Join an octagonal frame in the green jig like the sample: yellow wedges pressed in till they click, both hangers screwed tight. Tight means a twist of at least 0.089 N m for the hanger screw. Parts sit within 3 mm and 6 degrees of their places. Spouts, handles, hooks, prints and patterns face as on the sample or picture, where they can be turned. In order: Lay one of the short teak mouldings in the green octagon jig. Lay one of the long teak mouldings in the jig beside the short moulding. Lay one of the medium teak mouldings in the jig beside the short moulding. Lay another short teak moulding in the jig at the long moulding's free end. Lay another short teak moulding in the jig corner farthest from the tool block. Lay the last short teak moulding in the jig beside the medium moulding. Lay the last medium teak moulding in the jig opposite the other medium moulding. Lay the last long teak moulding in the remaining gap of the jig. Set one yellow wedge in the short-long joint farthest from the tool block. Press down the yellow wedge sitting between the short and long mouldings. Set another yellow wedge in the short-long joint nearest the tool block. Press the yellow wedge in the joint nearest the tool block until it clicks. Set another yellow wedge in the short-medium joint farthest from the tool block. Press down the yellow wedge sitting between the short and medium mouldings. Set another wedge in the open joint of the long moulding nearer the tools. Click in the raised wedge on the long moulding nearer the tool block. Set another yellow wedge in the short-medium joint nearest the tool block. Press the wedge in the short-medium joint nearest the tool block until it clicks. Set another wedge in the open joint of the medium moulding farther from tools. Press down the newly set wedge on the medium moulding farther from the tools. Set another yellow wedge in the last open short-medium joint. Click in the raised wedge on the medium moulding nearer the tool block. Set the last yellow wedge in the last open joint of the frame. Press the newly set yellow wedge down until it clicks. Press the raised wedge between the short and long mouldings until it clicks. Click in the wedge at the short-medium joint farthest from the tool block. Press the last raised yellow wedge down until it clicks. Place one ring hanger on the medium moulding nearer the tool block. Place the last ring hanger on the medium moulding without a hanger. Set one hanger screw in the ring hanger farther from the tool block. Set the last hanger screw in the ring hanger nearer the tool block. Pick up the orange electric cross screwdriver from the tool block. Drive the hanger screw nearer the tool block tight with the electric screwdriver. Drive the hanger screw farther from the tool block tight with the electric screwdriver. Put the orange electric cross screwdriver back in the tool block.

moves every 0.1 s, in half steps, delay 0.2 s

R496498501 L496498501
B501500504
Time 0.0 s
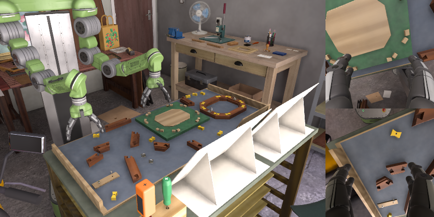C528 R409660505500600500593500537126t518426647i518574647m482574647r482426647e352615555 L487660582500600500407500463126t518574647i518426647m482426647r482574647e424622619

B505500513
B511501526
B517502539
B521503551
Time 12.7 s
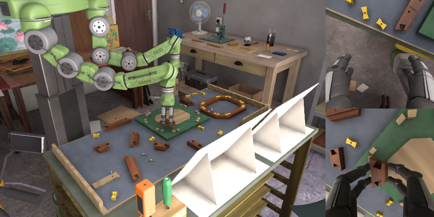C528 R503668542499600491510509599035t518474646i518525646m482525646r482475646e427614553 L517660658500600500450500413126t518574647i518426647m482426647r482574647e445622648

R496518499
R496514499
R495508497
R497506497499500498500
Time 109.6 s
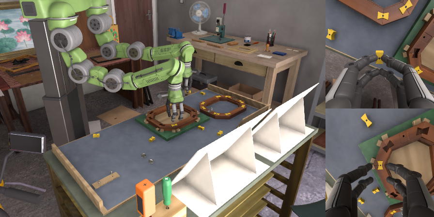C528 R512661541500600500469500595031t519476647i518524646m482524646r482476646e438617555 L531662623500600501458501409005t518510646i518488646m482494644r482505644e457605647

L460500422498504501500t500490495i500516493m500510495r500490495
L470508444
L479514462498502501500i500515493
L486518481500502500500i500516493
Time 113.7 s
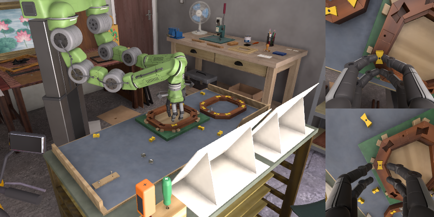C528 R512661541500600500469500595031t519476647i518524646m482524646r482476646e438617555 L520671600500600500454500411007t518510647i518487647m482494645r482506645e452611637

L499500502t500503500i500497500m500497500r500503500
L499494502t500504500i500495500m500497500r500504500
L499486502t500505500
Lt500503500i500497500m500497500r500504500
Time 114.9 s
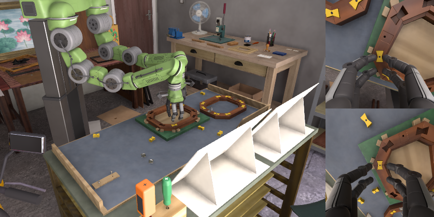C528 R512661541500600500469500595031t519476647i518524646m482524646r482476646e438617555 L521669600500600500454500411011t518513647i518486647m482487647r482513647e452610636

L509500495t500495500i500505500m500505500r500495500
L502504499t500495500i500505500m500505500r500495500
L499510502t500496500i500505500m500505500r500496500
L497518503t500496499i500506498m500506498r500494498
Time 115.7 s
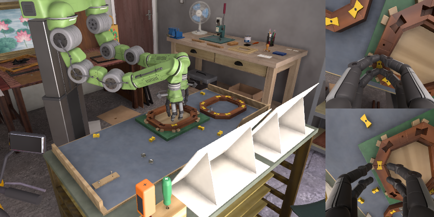C528 R512660541500600500469500595031t519476647i518524646m482524646r482476646e438617555 L524671598500600499454499411000t518505646i518494646m482495646r482505646e456609635

L497538505t500487493i500519490m500519491r500481491
Lt500486493i500520489m500520490r500480490
Lt500485492i500522488m500521489r500479489
Li500523488m500522489r500477489
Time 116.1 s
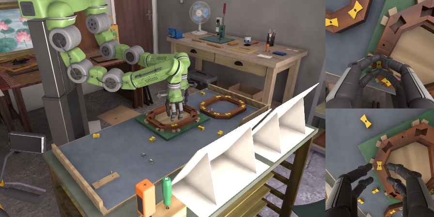C528 R511660541501600500469500595031t519476647i518524646m482524646r482476646e439617555 L525671598501600499454499411000t518505646i518494646m482495645r482505645e457609634

Lt500484491i500524486m500524488r500476488
L493536506t500483491i500525486
Lt500482490i500526485m500526487r500474487
Li500527484m500527486r500473486
Lt500481489i500528483m500528485r500472485
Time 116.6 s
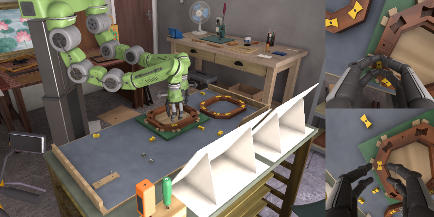C528 R512660541500600500469500595031t519476647i518524646m482524646r482476646e439617555 L525671598501600499453499411000t518504646i518494646m482495644r482505644e457609634

Lt500480489i500529482m500529484r500471484
Lt500479488i500530481m500530483r500470483
Lt500478487i500531480m500531482r500469482
Li500532479m500532481r500468481
Lt500477486i500533478m500533480r500467480
Lt500476485i500534477m500534479r500466479
Li500535476m500535478r500466478
Lt500475484i500536475m500535477r500465477
L493518504t500481488i500529481m500529483r500471483
L494492502500500500500t500498496i500509493m500508495r500492495
L496474501t500516500i500487500m500486501r500514501
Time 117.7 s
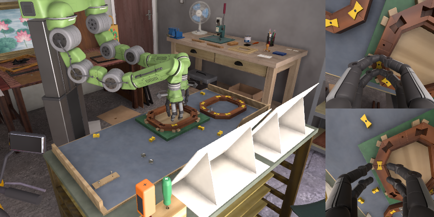C528 R512660541500600500469500595031t519476647i518524646m482524646r482476646e439617555 L525671598501600499453499411000t519504646i518495646m482495644r482504644e457609634

L498458501t500519501i500481501m500481502r500519502
L494458502
L492470502
L494484502
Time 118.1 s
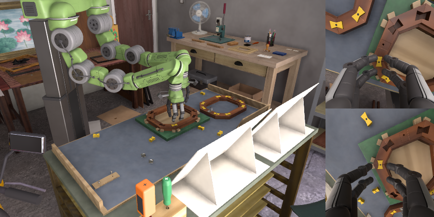C528 R513661541500600500469500595031t519476647i518524646m482524646r482476646e438617555 L525666597501600499454499411019t519519646i518483646m482483646r482516646e456608635

Lr500502500
hold
L501500502
hold
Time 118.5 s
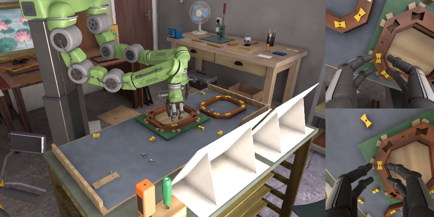C528 R512661541500600500469500595031t519476647i518524646m482524646r482476646e438617555 L524663597501600499453499412031t519524647i518476646m482476647r482524647e456606635

B500501498
B500502492
B500504484
B500506476
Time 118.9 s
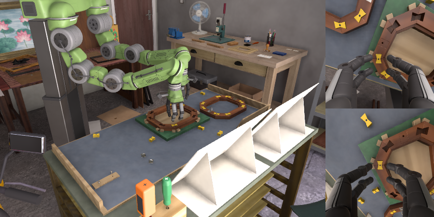C528 R512661541500600500469500595031t519476647i518524646m482524646r482476646e438617555 L525663597501600499453499412032t519524647i518476646m482476647r482524647e456606635

B501508468
B501510461
B501512454
B500514447
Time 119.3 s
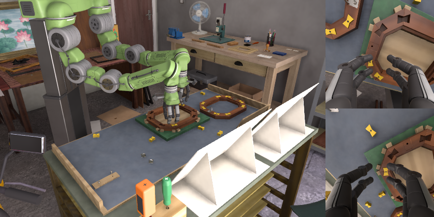C528 R506661533500600500476500597031t519476647i518524646m482524646r482476646e435617554 L523663589501600499447499415032t519524647i518476646m482476647r482524647e457606632

B501516441
B501517435
B502518430
B502519425
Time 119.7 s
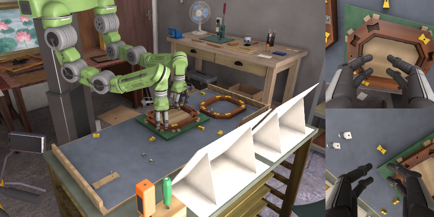C528 R493661520500600500491500600031t519476647i518524646m482524646r482476646e426617551 L519663572500600499434499425032t519524647i518476646m482476647r482524647e460606625

B502520421
B502521418
B502522415
B502523413
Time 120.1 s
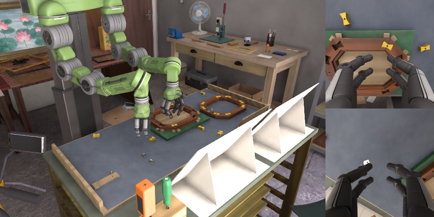C528 R472661504500600500513500599031t519476647i518524646m482524646r482476646e413617549 L508663549500600499420499440032t519524647i518476646m482476647r482524647e462606614

L499498504498500501500 B502523411
B502523410
B502523410
B502523411
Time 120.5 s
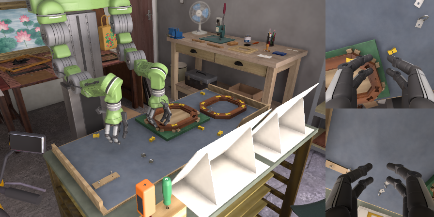C528 R444661492500600500537500593031t519476647i518524646m482524646r482476646e398617550 L490663527500600498407499462032t519524647i518476646m482476647r482524647e461606602

B502523414
B502522416
B502521418
B502520421
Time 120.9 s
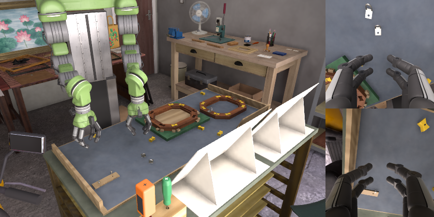C528 R414661488500600500559500581031t519476647i518524646m482524646r482476646e384617556 L467663510499600499401499486032t519524647i518476646m482476647r482524647e458606589

B502519426
B502518431
B501517436
B501515441
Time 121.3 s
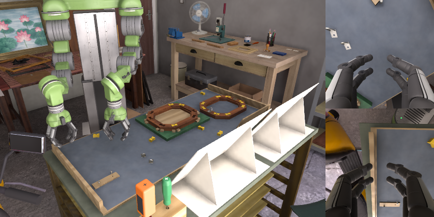C528 R387661490500600500575500566031t519476647i518524646m482524646r482476646e372617563 L443663501499600499400499508032t519524647i518476646m482476647r482524647e452606579

B501513448
B501512455
B500510462
B500508469
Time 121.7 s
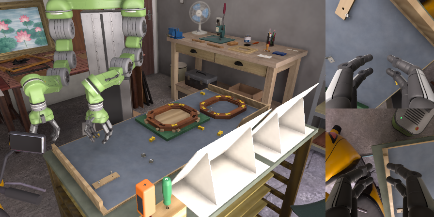C528 R368661496500600500585500553031t519476647i518524646m482524646r482476646e365617570 L425663497499600499403499524032t519524647i518476646m482476647r482524647e446606573

L501498502 B500506477
B500504485
hold
hold
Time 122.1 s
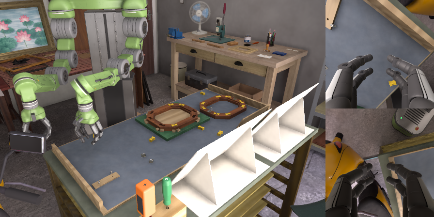C528 R358661500500600500589500545031t519476647i518524646m482524646r482476646e361617575 L416663496499600499405499532032t519524647i518476646m482476647r482524647e442606570

hold
R510498508500494500500t500495500i500505500m500505500r500495500 L510490506500494500500t500505500i500496500m500495500r500504500
R523498515500488500500 L523482508500488500500i500495500
R545498527500476500500 L545484513500478500500i500496500r500504500
